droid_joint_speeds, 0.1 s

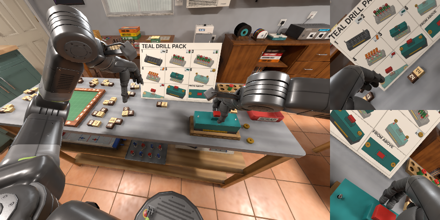R joints 119 36 -104 120 68 -71 79, 476 -77 65, 0 0 -100, 99 17 0, 46, tips 15 17 124, 24 78 125, 7 77 125, -10 40 66, -21 39 60. L joints 79 53 -30 127 71 -116 53, 420 255 167, -1 0 -100, -100 0 1, 96, tips 15 12 123, 21 -106 124, 4 -106 125, -13 -107 122, -28 -104 102. Torso joints 210. Base. Head 18 40. Camera 136 27 414, 64 24 -73, 31 -95 -4

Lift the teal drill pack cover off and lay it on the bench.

[0.06, -0.04, -0.17, -0.01, -0.02, 0.13, 0.07, 0.52, 0.000, 0.000, 0.000, 0.000, 0.000, 0.000, 0.000, 0.000, 0.000, 0.000, 0.000, 0.000, 0.000, 0.000, 0.000, -0.08, 0.02, -0.01, 0.02, -0.03, 0.05, -0.01, 0.00, 0.000, 0.000, 0.000, 0.000, 0.000, 0.000, 0.000, 0.000, 0.000, 0.000, 0.000, 0.000, 0.000, 0.000, 0.000, 0.017, 0.000, 0.000, 0.00, 0.00, 0.00]
